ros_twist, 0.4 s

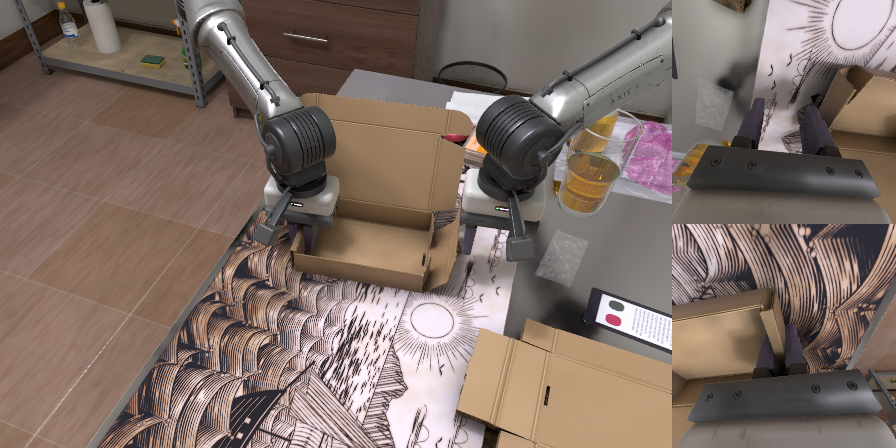R 625 -72 17, 1 0 -100, 8 -100 0, 8. L 605 190 66, 0 0 -100, 9 -100 0, 46. Base. Camera 1160 153 605, -68 -22 -70, -31 95 0

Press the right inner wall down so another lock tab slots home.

right_twist: {linear: {x: 0.000, y: 0.000, z: 0.000}, angular: {x: 0.00, y: 0.00, z: 0.00}}
right_gripper: {position: 0.006}
left_twist: {linear: {x: 0.004, y: -0.070, z: 0.009}, angular: {x: 0.00, y: 0.00, z: -0.02}}
left_gripper: {position: 0.046}
cmd_vel: {linear: {x: 0.000, y: 0.000}, angular: {z: 0.000}}
